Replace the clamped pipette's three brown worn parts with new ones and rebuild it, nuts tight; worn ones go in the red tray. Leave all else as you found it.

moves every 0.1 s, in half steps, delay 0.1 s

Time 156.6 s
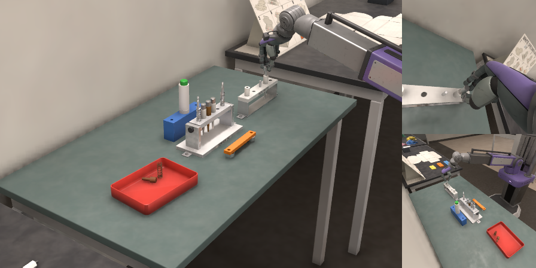C528 R555678703500600502457498590018t515531622i524566623m506562623r492530574l483531564e587633660

Ri500498500r500501503l499501506
hold
hold
R499498498
Rl500501501
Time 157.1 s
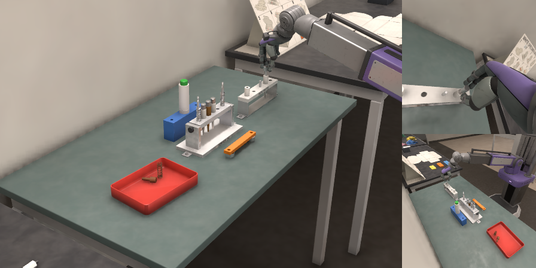C528 R555678703500600502457498590020t515530622i524565623m506565623r492531578l482532570e587633660

hold
R502498499
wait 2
Rt500504500i500497500m500498500
Rt500505500i500495499m500496500
Rt500505500
Rt500505500i500496499m500496500
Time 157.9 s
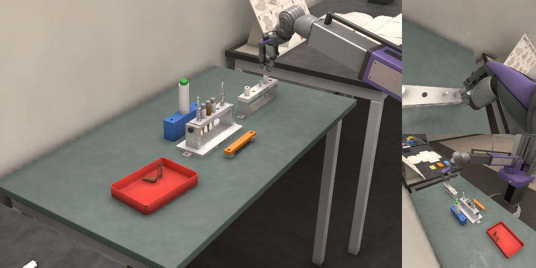C528 R555678703500600502457498590014t515534622i524561622m506563623r492531578l482532570e587633660

Rt500502500i500501500m500496500
Ri499504500m501500500
Rt501505498i499501500m500499499r500499498l501500499
Rt501506497r500499496l501499496
Rt501503498i500499500
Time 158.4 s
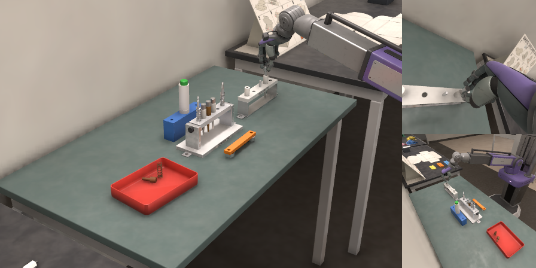C528 R555678703500600502457498590011t515536622i524563622m506561622r492531577l482532570e587633660

Rt500502499i500498500m500498499r500499496l501499496
Rt500503499i499497499r500499496l501500497
Rm500498499r500499496l501500497
Rt500504499i500498500r500499496l501500497
Rt500505499i500497500m500497500r500499496
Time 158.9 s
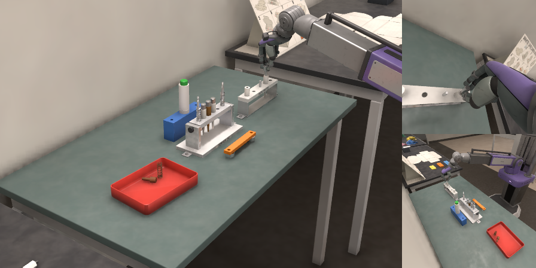C528 R555678703500600502457498590010t515537621i523563622m506560622r492530572l483531564e587633660

Rt501511496i499494499m500495498r500500496l501500498
Rt501516494i499491498m500492497r500500496l501500498
Rr500500496l501500497
Ri499491498m499492497r500500496l501500497
Rt501516494i498490498m499491497r500500496
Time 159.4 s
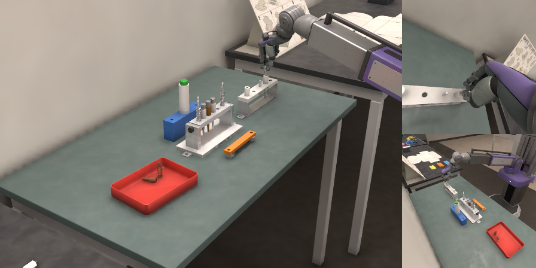C528 R555678703500600502457498590007t515538621i524561623m506559622r492529567l483531559e587633660

hold
Rt502517493m500493497l500500499
hold
R502504499
R502508499
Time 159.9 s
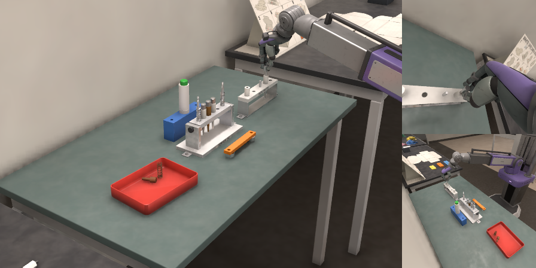C528 R555678703500600502457498590006t515538622i524560622m506557622r493529564l483531557e587633660

R502510499t502518492r499500499
R502514499t502521491i498490497m500492496
R503518501t503523489i498488496m500491495
R501520502t503523489i498487496m500490495
R501522502
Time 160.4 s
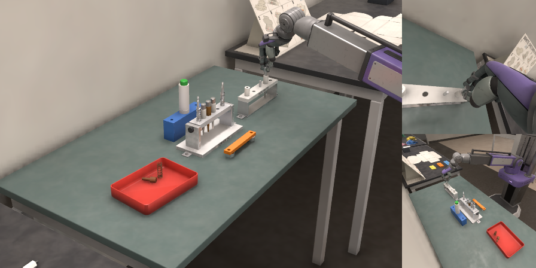C528 R555679703500600503457498590006t515539621i524561622m506558621r492529564l483531557e587634660

R502524499i497486496
R502526499
R500526500
R500526500
R500528500t503523488i498487496
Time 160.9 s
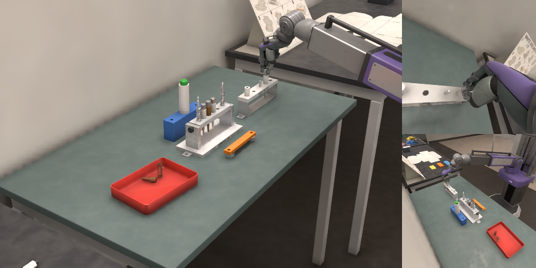C528 R555681703500600503457497590005t515539621i524561623m506557621r492529564l483531557e587637660

R500528500
R500526500
R498522501
hold
hold
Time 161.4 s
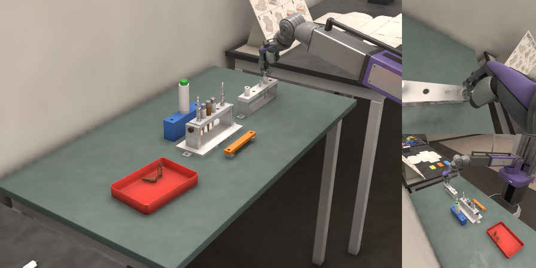C528 R555683703500600503457497590005t515540620i525561623m506557621r492529564l483531557e587638660

hold
R499502503500500500500
hold
hold
R502502499
R500498500
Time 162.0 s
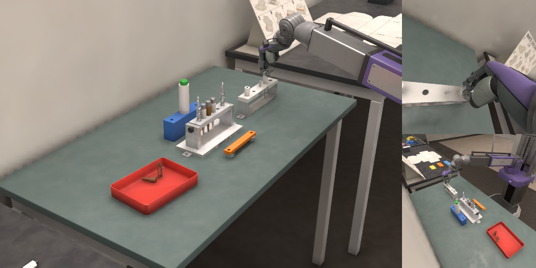C528 R555683703500600503457497590005t515540620i525561623m506558621r492529564l483531557e587638660

hold
hold
hold
hold
R503500501t501513495i498493498m500494497
Rt500501500i500499500m500499500r500500499
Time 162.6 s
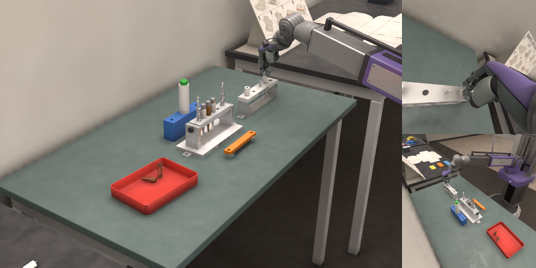C528 R555683703500600503457497590005t515540620i525561623m506558621r492529564l483531557e587638660

Rt500499500i500501500m500501500r500500499
Rr500500501
Rt500500499i500501500m500501500r499500500
Rt500500499m500502500r499500500
Rt500496500i500504500m500505500r500500499
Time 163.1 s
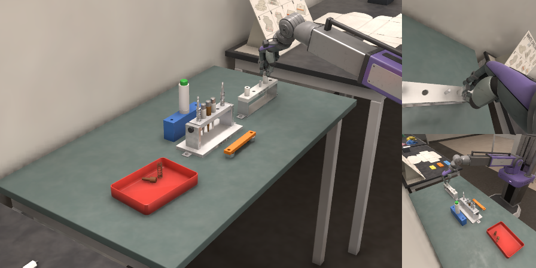C528 R555683703500600503457497590010t515537621i526564623m506559622r492529564l483531557e587638660

R502498499t500489500i499508499m500509500r500501506l500500506
Rt500490501i499507500m500508501l500500505
Rt500493501i499504500l500501507
Ri499500500m500501501r500501503l501500506
Ri499498500r500501503l500500506
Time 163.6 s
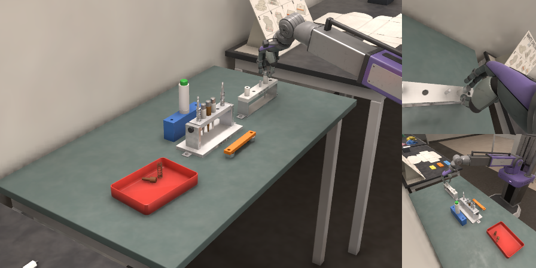C528 R555683703500600503457497590029t515527621i524571623m506569623r492530571l482531564e587638660

R502502499502498499500i499497500r500501503l500500505
R500512496502494496500r499501503
R500516496507488491500i500499500r499501503
R500512496510482485500l500501502
R501506497513478483500r500500502l500501502
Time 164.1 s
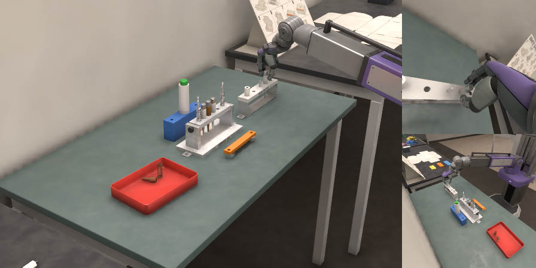C528 R555686703505600507450497586027t515526622i524568623m506568623r491531576l482531569e586640659

R501502497515474482500
R500502496516472479500l501501502
R500502496516472479500
R500502496516472479500
R501502497517472481500
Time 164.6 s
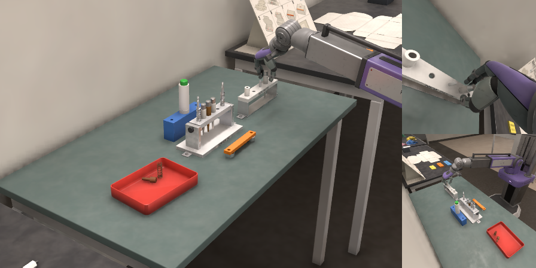C528 R555687703519595524430496571027t515526622i524568623m506568623r491531578l482532570e585642656

R501502497517474481500
R501502497515478482500
R502502496511482487500
R502502499507488491500
R502500499504494495500
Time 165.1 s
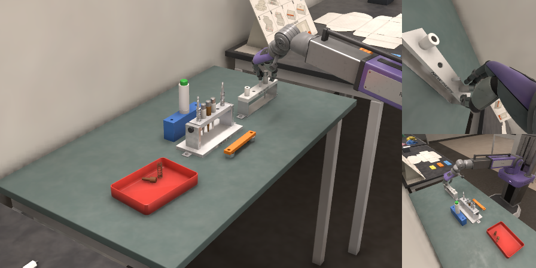C528 R555688703526589538418500557027t515526622i524568623m506568623r491531578l482532570e585644653

hold
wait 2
Rt500502500i500498500m500497500
Rt500504500i500496500m500495500
Rm500495500
Rt500504500i500496500m500495500
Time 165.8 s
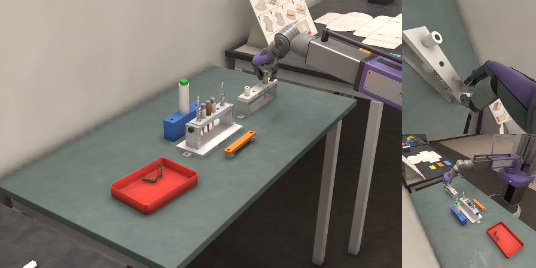C528 R555688703527588539418500557022t515529622i524566623m506565623r491531578l482532570e584645653

Rt500503501i500496500m500495500
Rt500503501i500496500m500495500
Rt500504500i500496499m500496500
Rt500501500i500496499m500500499
Rt500506498i500498500m500496498r500500499l501500500
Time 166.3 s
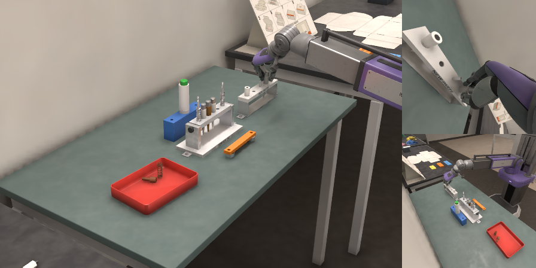C528 R555688703527588539418500557014t515532623i524561623m506560624r491531578l482532570e584645653

Rt501513495i499496499m500493497r500499496l501500497
Rt501514495i499495499l502499496
Rt501512496m499493497r500499496
R503488501m499492497r500499496l502499496
R503468501i499494499r500499496l501499496
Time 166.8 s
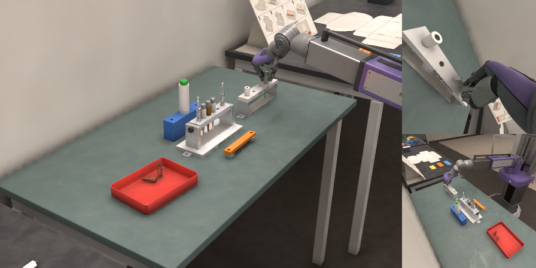C528 R555688703527588539418500557011t516534622i524560622m506559623r492531575l483531566e584644653

R503448501i499495499r500499496l501499496
R502430499r500499496l501499496
R502420496t501514495i499495499r500499496
R502410492t501515494i498494498m500491496r500499496l501500498
R506404478t501517493i498493498m499490495r500499496l500501498
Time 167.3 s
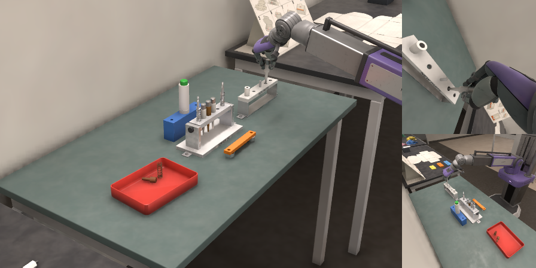C528 R555673702527588539418500557011t516534622i524559622m506559623r492529570l484530560e584630652

R509402460r500499496
R513408439r500500496l500501499
R514416425i499492498m500491496l500501499
R511426412
R506438404t501515494r500500497
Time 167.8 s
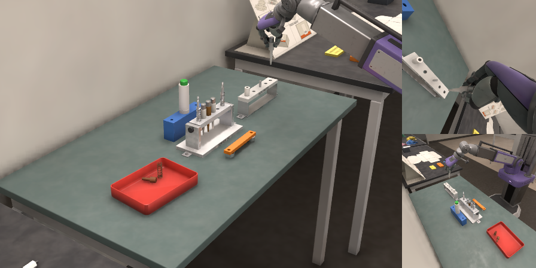C528 R557650689526588539418500557009t515535621i524560622m505558622r492528566l483531557e587611639

R499446399
R489456395
R476464396
R459476399
R442486404
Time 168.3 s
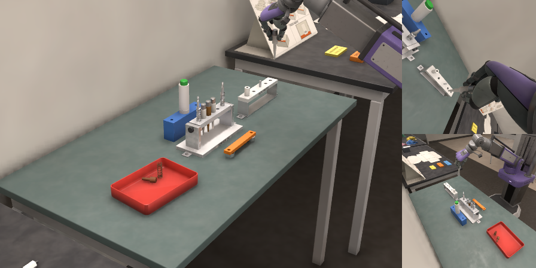C528 R554638663527588539418499557009t515535621i524560622m506558623r492528564l483531556e584603616

R425498416
R413508431
R407522444
R405532456
R404544466
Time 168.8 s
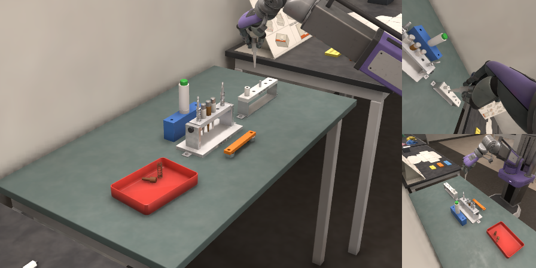C528 R533640644527588539418500557009t515535621i524560622m506558623r492528564l483531556e564605603

R408558473500498500500
R421574479
R439578487
R463576492
R481562495
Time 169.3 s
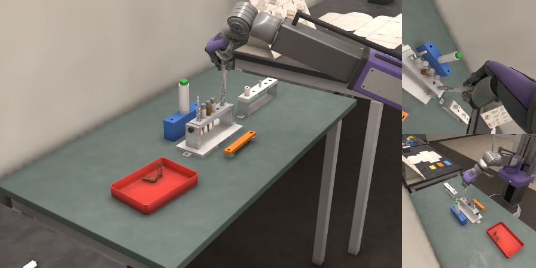C528 R513657639528588539418501557009t515535621i524560622m506558623r492528564l483531556e546620599

R495540499
R500520500
hold
hold
hold
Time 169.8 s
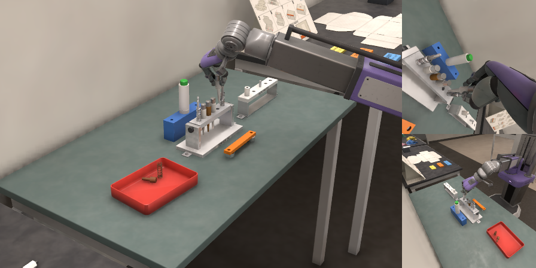C528 R511665638527588539417500556009t515535621i524560622m506558623r492528564l483531556e546625599

Ri498491497
R503498501
hold
hold
Rt501509497i499494499m500494498
Rr500501498
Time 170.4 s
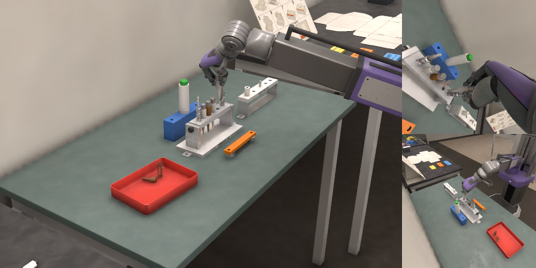C528 R511665638527588539417500556010t515535621i523560622m506558623r492528564l483531556e546625599

hold
Rm500493497
hold
R504498502497500502500
R502500503491500505500
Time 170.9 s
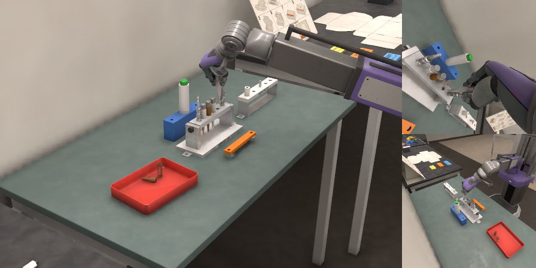C528 R511665638527588539417500556010t515534622i523559622m506558623r492529564l483531556e546625599

R503502505486500508500
R503502505482500508500
R503506505483500507500
R502512503490500506500
R503518501
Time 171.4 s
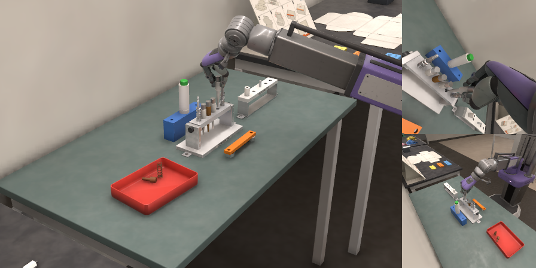C528 R511668639521594528417502556010t515534622i523559622m506558623r492529564l483531556e548625604

R502526499502500499500
R501532497502500496500
R500540496507500496500
R501540497507500496500
R502538499507500496500
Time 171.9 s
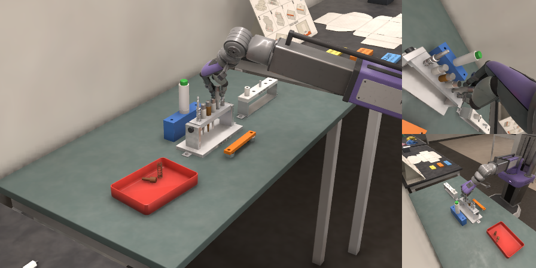C528 R511677638524592531417502556010t515534622i523559622m506558623r492529564l483531556e547633602

R503530501
R503526501
R503518501
hold
hold
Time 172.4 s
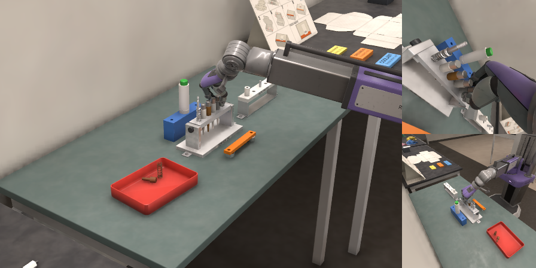C528 R511683639525591532417502556010t514534622i523559622m506558623r492529564l483531556e547638602

Rt502513496
hold
Rt502510497m500495498
Rt501504499i500498500m500498499r500500499
Rt500499500i500501500m500501500r501500500l501500500
Rr499500500l499500500
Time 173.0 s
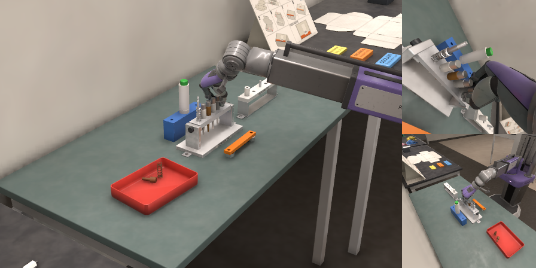C528 R511683639525591532417502556011t514533622i524559622m506559623r493529564l483531556e547638602

Rt500499500i500501500m500501500r499500500l499500500
Rt500499500i500501500l500500501
Rt500497500i500503501m500503500l501500500
Rt500494500i500508501m500508500r500500503l501500502
Rt501494500m500510500r500501507l500500507
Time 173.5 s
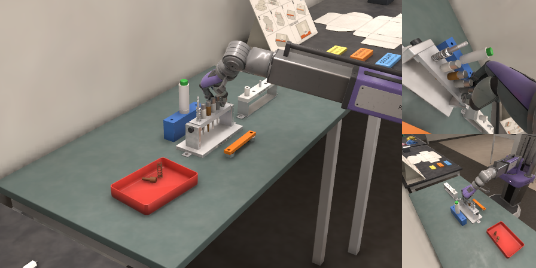C528 R511683639525591532417502556019t514530622i524563623m506563623r492529565l483531557e547639602

Rt501497500i500505500m500506500r500501505l500500510
Rl500500505
Rr499501507l500501507
Rr499501507l500501506
Rm501499500
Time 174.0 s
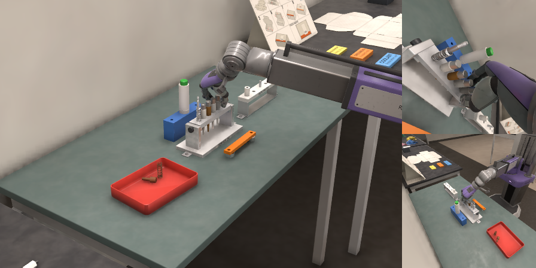C528 R511683639525591532417502556028t515526622i524568623m506569623r491530575l482531568e547639602

hold
Rl500501502
R502496499
R502482499
R503462501
R503444501497500502500
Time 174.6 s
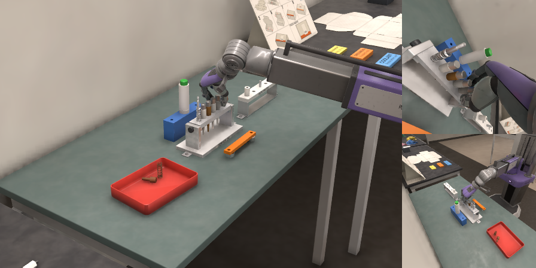C528 R511680639525591532417502556027t515526622i524568623m507568623r491531578l481532570e547636602

R502436499492500507500
R497440490484500512500
R491452480478500518500
R483476471473502521500
R479502464474502522500
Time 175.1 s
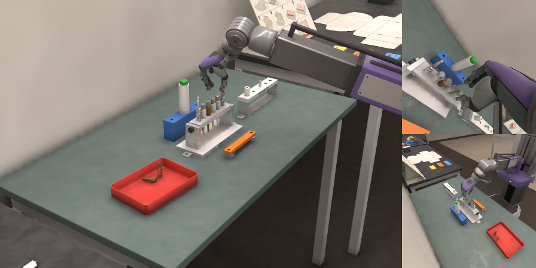C528 R508668634514597518417501556027t515526622i524568623m507568623r491531578l481532570e549624605

R481524467476500519500
R487534473480500517500
R495538487487500510500
R500536496
R502524499
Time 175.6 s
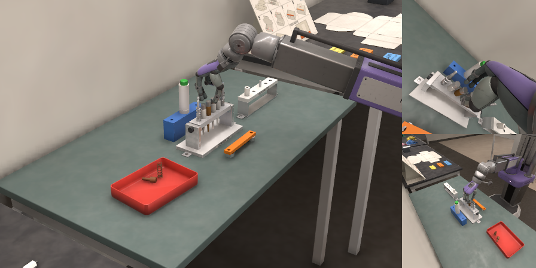C528 R504676628503600504418500557027t515527622i524568623m507568623r491531578l481532570e551631605

hold
hold
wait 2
Rt500502500i500498500m500498500
Rt500505500i500495500m500494500
Rt500505500i500495500
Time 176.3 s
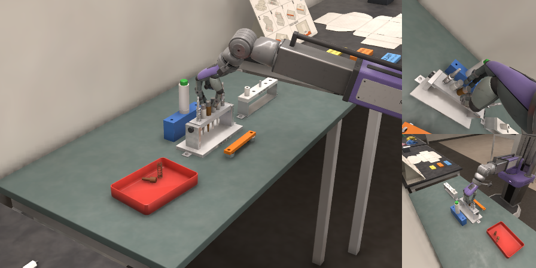C528 R504677628503600504418500557023t515528622i524566623m507566623r491531578l481532570e551632605

Rt500505500i500494500m500494500
Rt500504500i500494499m500494500
Rt500504500i500495499m500495500
Rt500504500i500496499
Rt500503499i500499500m499498499l501500500
